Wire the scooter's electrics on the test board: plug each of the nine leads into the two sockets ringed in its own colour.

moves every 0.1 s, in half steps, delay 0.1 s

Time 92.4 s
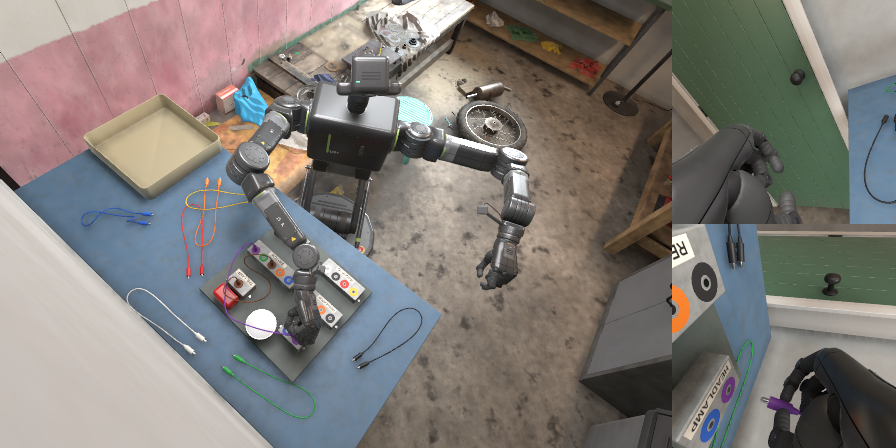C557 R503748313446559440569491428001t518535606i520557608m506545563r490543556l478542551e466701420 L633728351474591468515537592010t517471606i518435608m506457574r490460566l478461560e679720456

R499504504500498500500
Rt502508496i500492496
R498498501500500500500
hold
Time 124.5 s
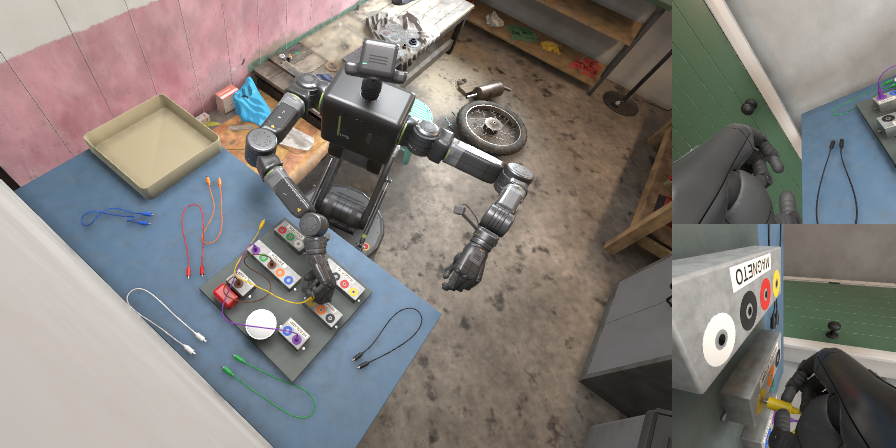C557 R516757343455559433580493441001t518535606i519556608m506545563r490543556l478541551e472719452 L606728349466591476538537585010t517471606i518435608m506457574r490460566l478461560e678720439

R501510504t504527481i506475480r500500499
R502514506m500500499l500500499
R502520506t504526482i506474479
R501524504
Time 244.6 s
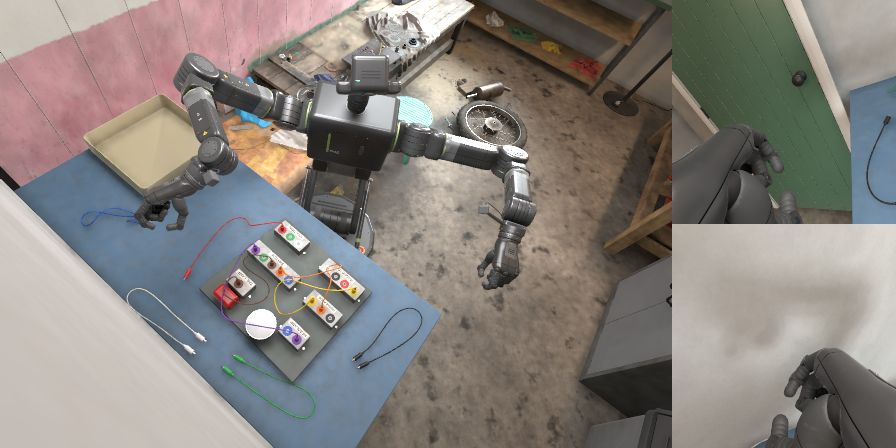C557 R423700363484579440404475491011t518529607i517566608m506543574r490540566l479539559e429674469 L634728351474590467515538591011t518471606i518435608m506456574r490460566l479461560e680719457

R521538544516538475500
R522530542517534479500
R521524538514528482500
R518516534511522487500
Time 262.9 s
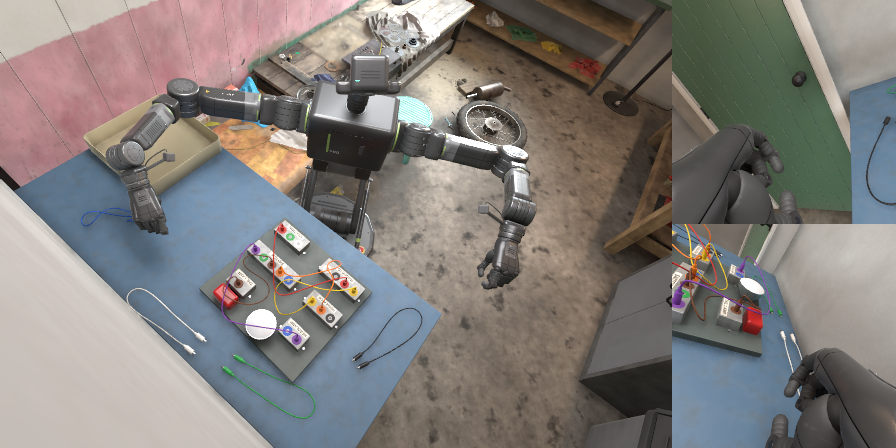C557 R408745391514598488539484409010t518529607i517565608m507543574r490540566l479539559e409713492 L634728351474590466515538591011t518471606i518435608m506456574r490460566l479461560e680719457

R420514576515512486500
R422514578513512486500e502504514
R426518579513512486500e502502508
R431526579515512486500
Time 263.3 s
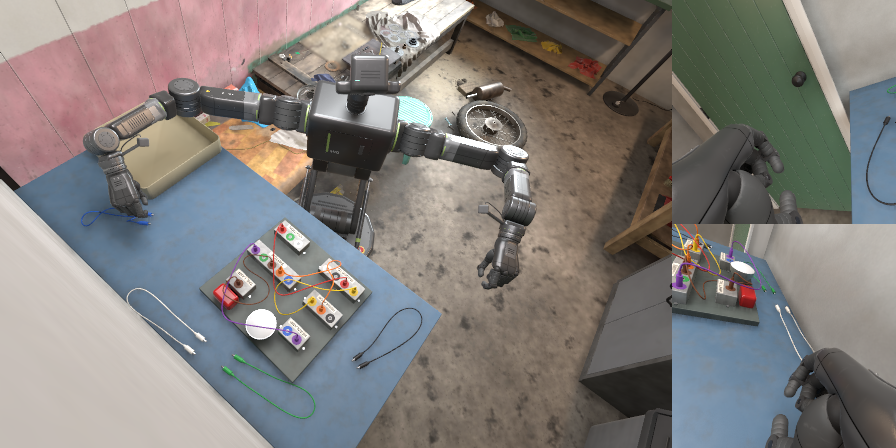C557 R388749409525597498528490404010t518529607i517565608m507543574r490540566l479539559e408715496 L634728351474590466515538591011t518471606i518435608m506456574r490460566l479461560e680719457

R445542563515512486500
R467556536513510486500
R485558514510508491500
R497544503507504496500
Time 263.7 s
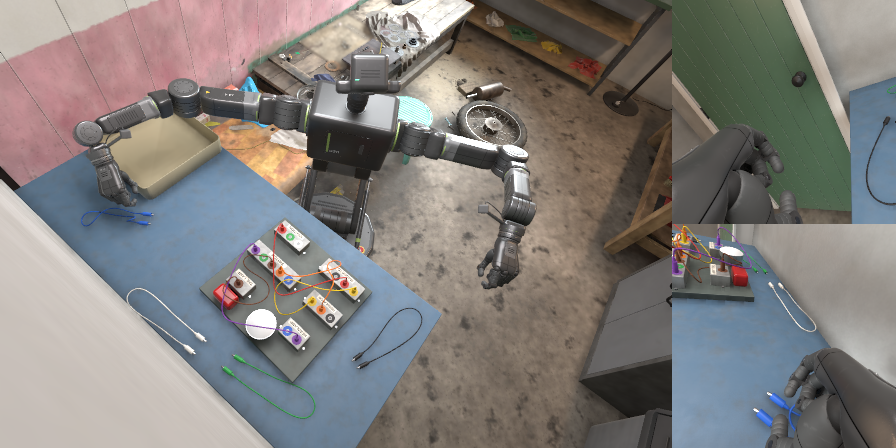C557 R377757422536593504519497402010t518529607i517565608m507543574r490540566l479539559e408717495 L633728351474590466515538591011t518471606i518435608m506456574r490460566l479461560e680719457

R500522500503502497500
R501508502
hold
hold
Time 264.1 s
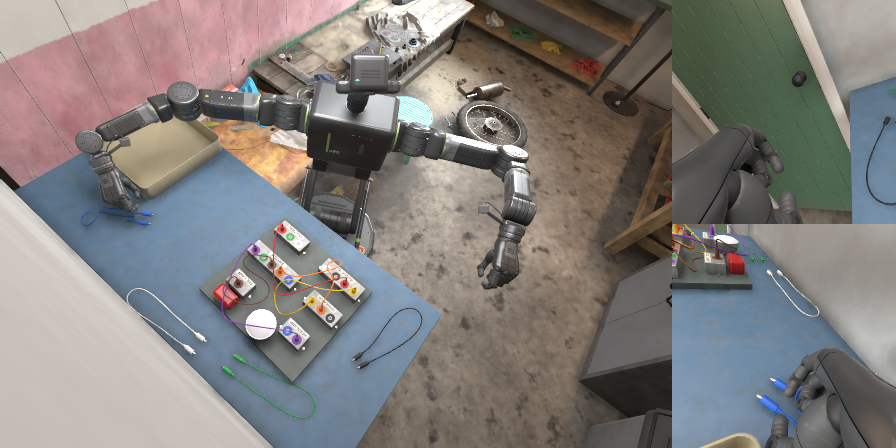C557 R376764423539592506516500401010t518529607i517565608m507543574r490540566l479539559e408717493 L634728351474590466515538591011t518471606i518435608m506456574r490460566l479461560e680719457

hold
R502498499
hold
R503496497
R505496496
hold
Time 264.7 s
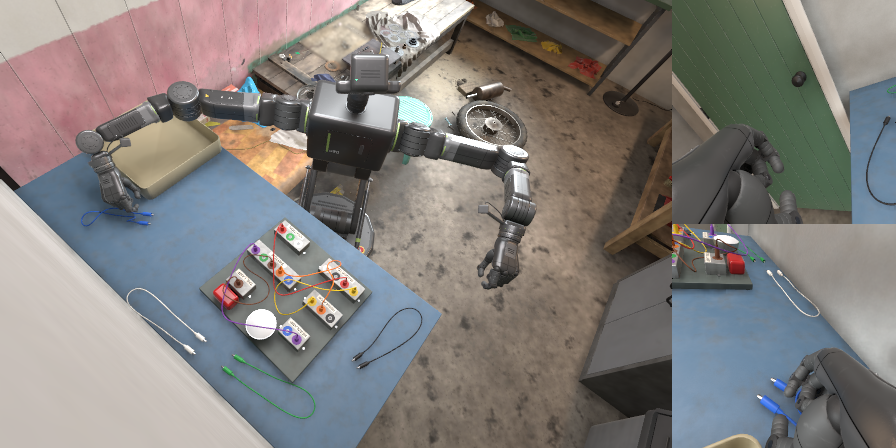C557 R376764423539592506516500401010t518529607i517565608m507543574r490540566l479539559e408717493 L633728351474590466515538591011t518471606i518435608m506456574r490460566l479461560e680719457

hold
hold
R505506496500492500500
R509516493500482500500
R512522490501478502500
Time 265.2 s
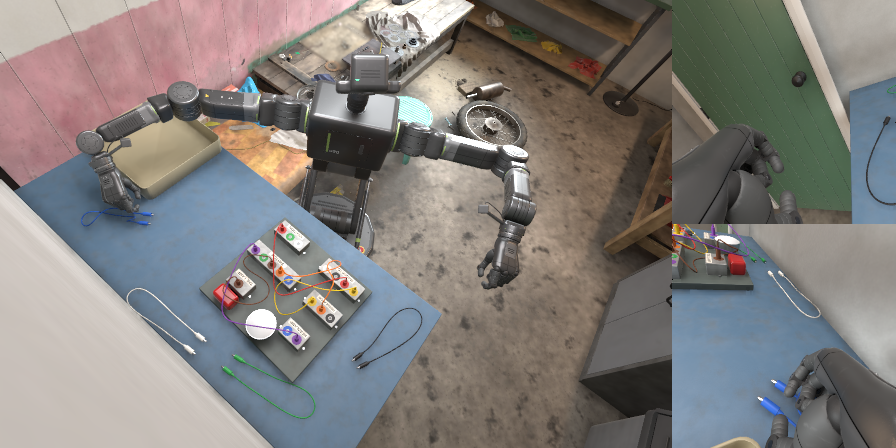C557 R377764422539592507518500402010t518529607i517565608m507543574r490540566l479539559e408717492 L633728351474590466515538591011t518471606i518435608m506456574r490460566l479461560e680719457

R512520490501478502500e504510463
R512516492500480500500
R510518493500484500500
R505522496500490500500
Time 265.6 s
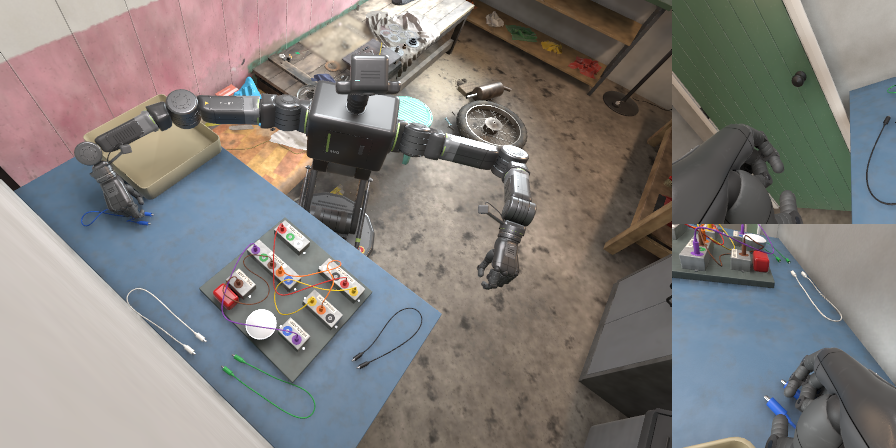C557 R379769420537592513534500406010t518529607i517565608m507543574r490540566l479539559e409719484 L634728351474590466515538591011t518471606i518435608m506456574r490460566l479461560e680719457

R502528499
R501526502500502500500
R501518502500506500500
R501510502500516500500
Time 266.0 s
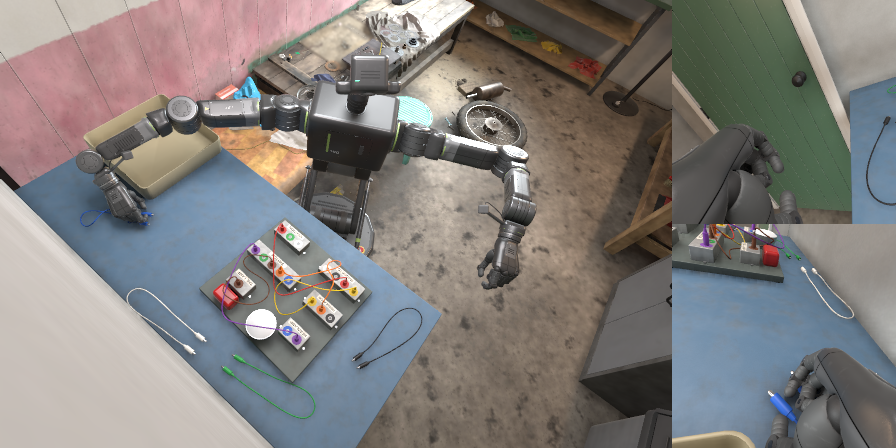C557 R380775420536592515537500407010t518529607i517565608m507543574r490540566l479539559e409721481 L634728351474590466515538591011t518471606i518435608m506456574r490460566l479461560e680719457

R502502499500528500500
R501502502500534500500
R500502500500532500500m499501500
R500502500500524500500
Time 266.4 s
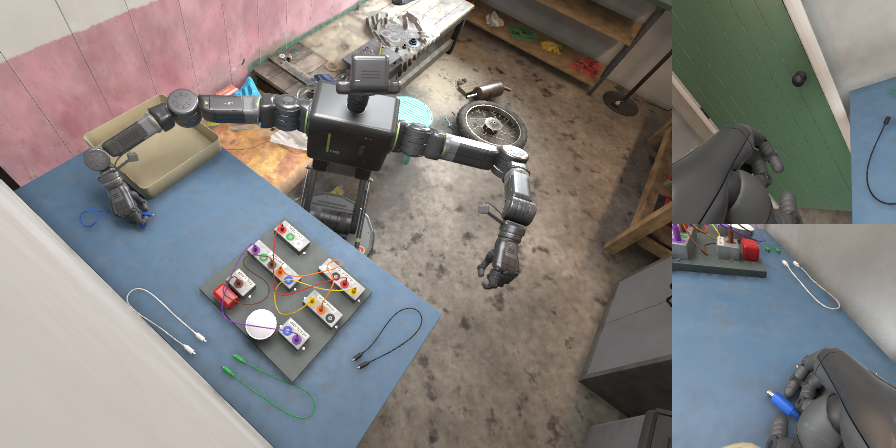C557 R380776419538592508521500402010t518529607i517565608m507543574r490540566l479539559e408721490 L634728351474590466515538591011t518471606i518435608m506456574r490460566l479461560e680719457

R501502498500514500500
hold
R502500499500502500500r500500499
hold
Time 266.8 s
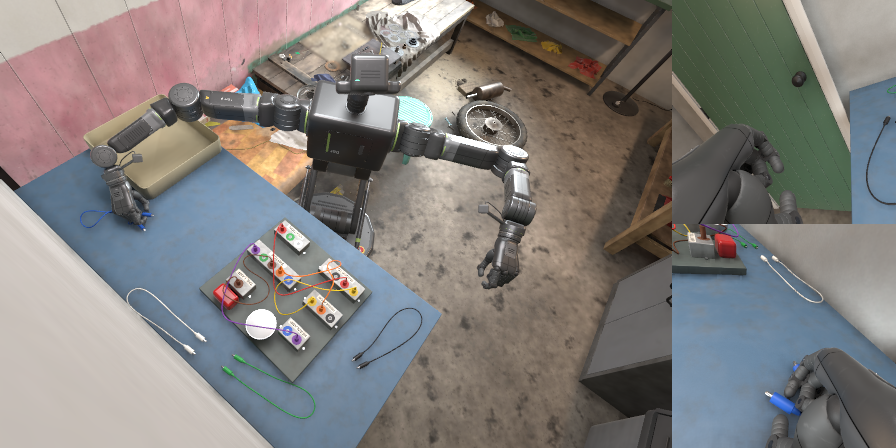C557 R380776419539592503510500400010t517529607i518565608m506544574r490540567l479539559e408721496 L634728351474590466515538591011t518471606i518435608m506456574r490460566l479461560e680719457

Rm501500501
Rt500503500i500497500
Rt500505500i500495500
R500498500
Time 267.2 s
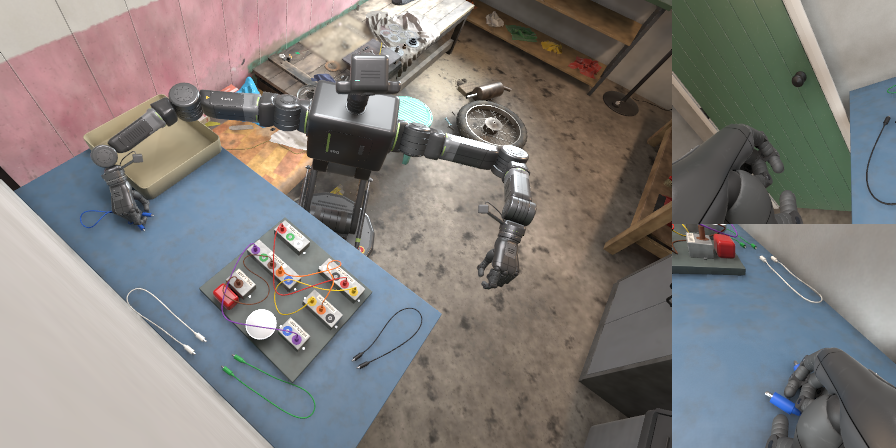C557 R380776419539592503509499400010t518529607i517565608m506544574r490540566l479539559e408721497 L634728351474590466515538591011t518471606i518435608m506456574r490460566l479461560e680719457

Ri501495500
Ri501495500m499500500
Rt500501500i501495500
Rt500499499i500498499
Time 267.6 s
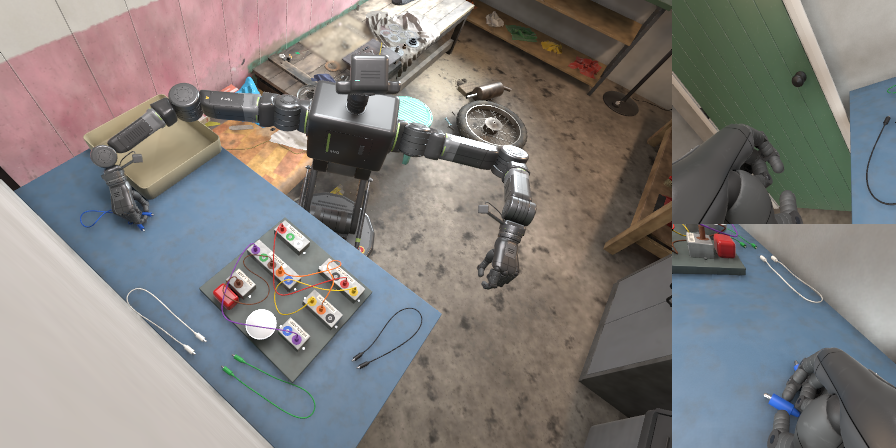C557 R380776419539592503509500400003t518534607i518559608m507544575r490540566l479539559e408721496 L634728351474590466515538591011t518471606i518435608m506456574r490460566l479461560e680719457

Rt501504497i501495497m500500498r500500498l500500499
Rt501508496i501492496m500500497r500500497l501500497
Rm500500497
Rm500500497r500500497
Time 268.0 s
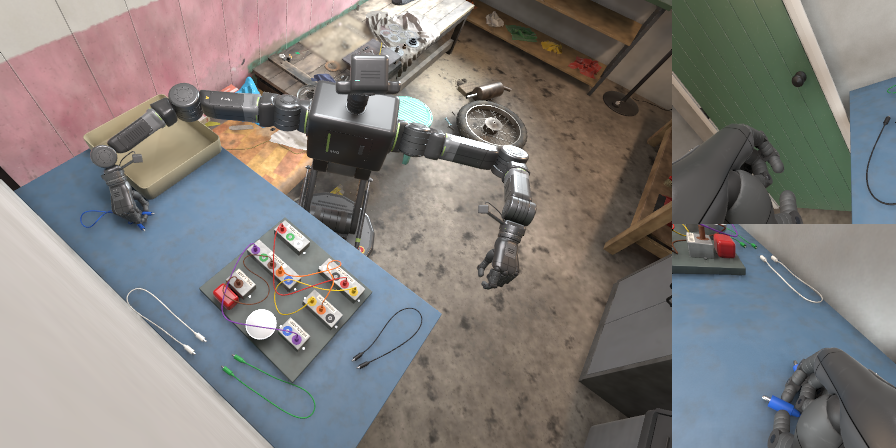C557 R380776419539592503509500400001t518534606i519556607m506544573r490540564l479539558e408721496 L634728351474590466515538591011t518471606i518435608m506456574r490460566l479461560e680719457

Rt501508497m500500497r500500497l501501498
Ri502493496m500500497l501500498
Rm500500497r500500497l500500498
Rm500500497l500500498
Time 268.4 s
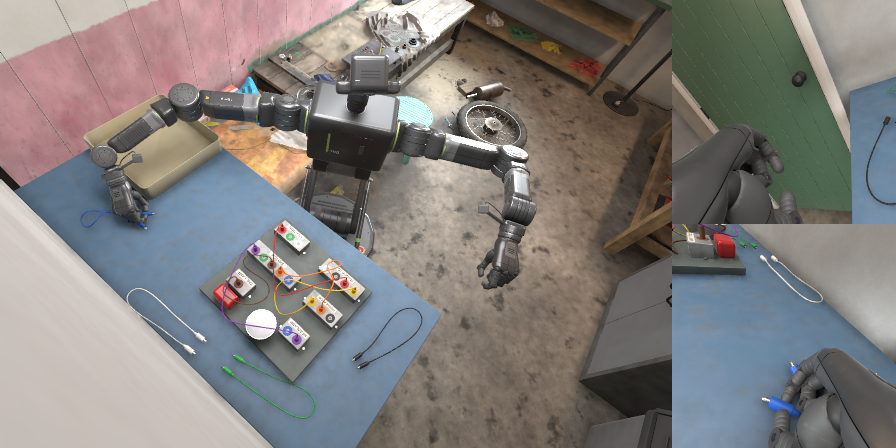C557 R380776419539592503509500400000t518535606i519556608m506544569r490540561l479540555e408721496 L634728351474590466515538591011t518471606i518435608m506456574r490460566l479461560e680719457

R502492501
R502486501i500492496m500500497r500501498l500501498
R502472499501500502500
R502458499499500504500
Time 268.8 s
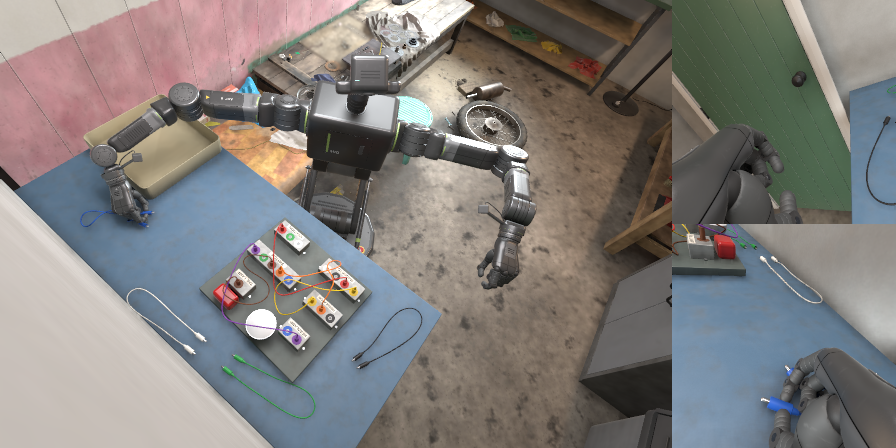C557 R380775419539592504509500400000t517535606i520556608m506544566r490540559l479540553e408721497 L633728351474590466515538591011t518471606i518435608m506456574r490460566l479461560e680719457

R502436501497498511500t501508496m500501498r500501498l500501499
R506418498494498516500
R519408484494496522500
R533408468493494527500r500502499l500501499
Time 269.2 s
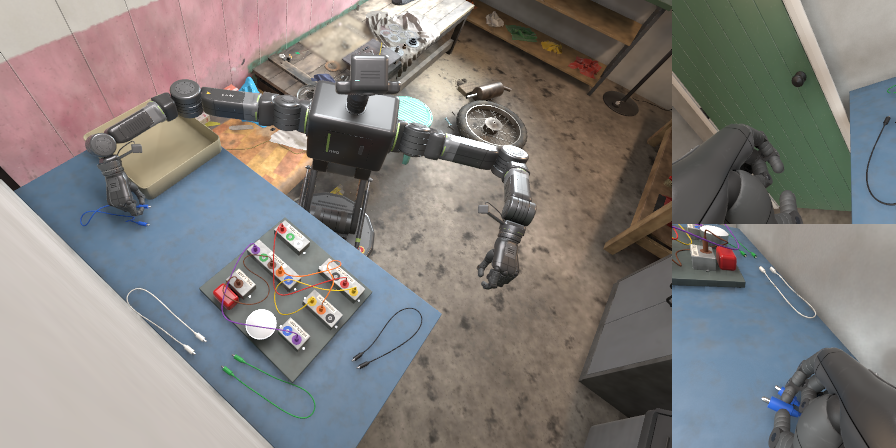C557 R380763419532595502510498401000t518535606i519556608m506544563r490541557l478541552e408721501 L633728351474590466515538591011t518471606i518435608m506456574r490460566l479461560e680719457

R551434444493494527500
R565462426493496527500
R573478418492496525500
R577480418492496525500
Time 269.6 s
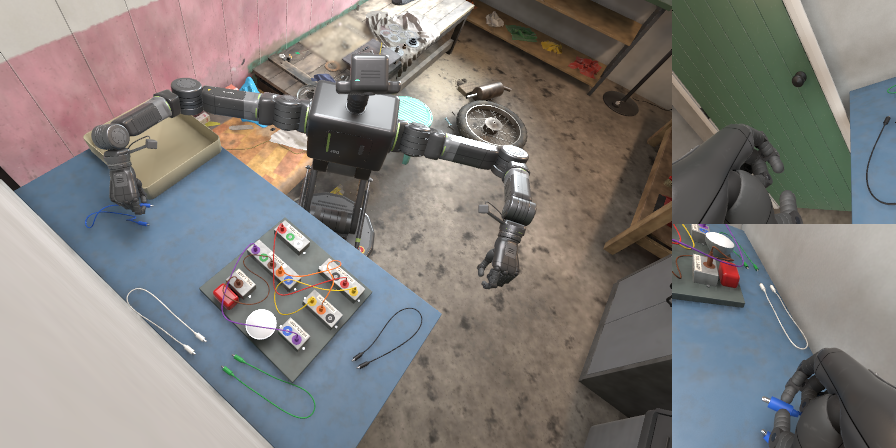C557 R389750408513599498514496401001t518535606i519556608m506545563r490543556l478542551e408719501 L634728351474590466515538591011t518471606i518435608m506456574r490460566l479461560e680719457

R578482422492496523500
R580482424492494523500
R583482427492494525500e502476454
R586482430492496525500e504472447
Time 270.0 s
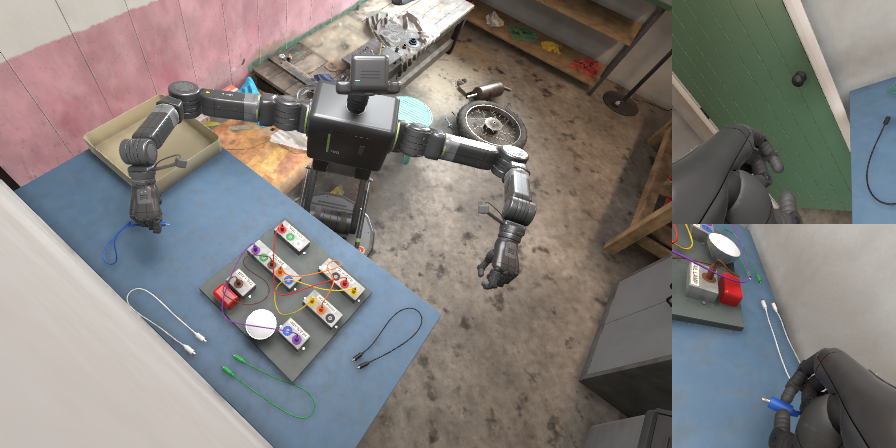C557 R405746391495600492519493402001t518535606i519556608m506545563r490543556l478542551e408716493 L634728351474590466515538591011t518471606i518435608m506456574r490460566l479461560e680719457

R590480436492496523500e510472445
R594484441492496523500e514472440
R595482447492496525500e516468437
R598480450492496525500e521470432
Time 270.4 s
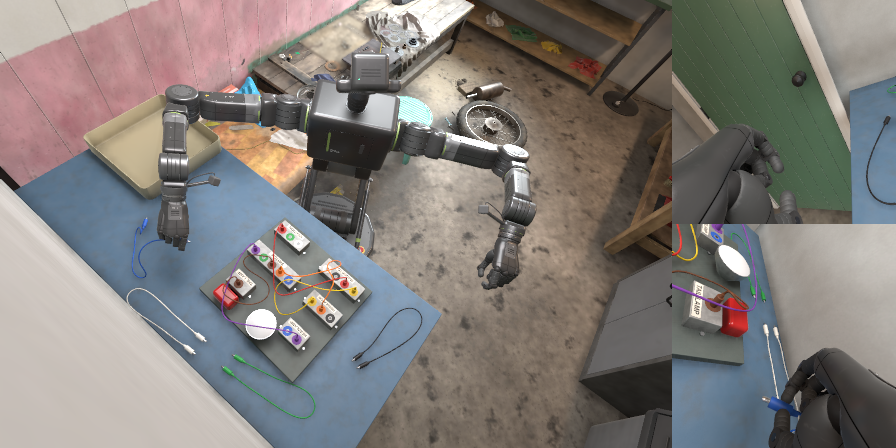C557 R424742377478597486523491403001t518535606i519556608m506545563r490543556l478542551e410710481 L634728351474590466515538591011t518471606i518435608m506456574r490460566l479461560e680718457

R602480455492496525500e526468428
R604486463492496525500e530468429
R605488469492494523500e539466425
R608494472492494523500e545468423
